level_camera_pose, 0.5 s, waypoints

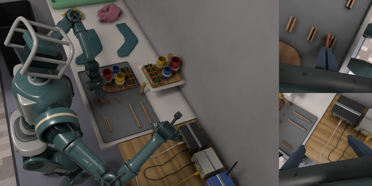R 249 1089 650, 19 86 47, 92 1 -40, 110. L -92 1328 1017, 20 94 -28, -81 0 -59, 3. Base. Camera 1369, 9 78 62, 99 -11 0
R562772413519586547592501460110 L477832504520594472419500441003 B500500500

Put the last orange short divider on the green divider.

L482815514526594477434500425003
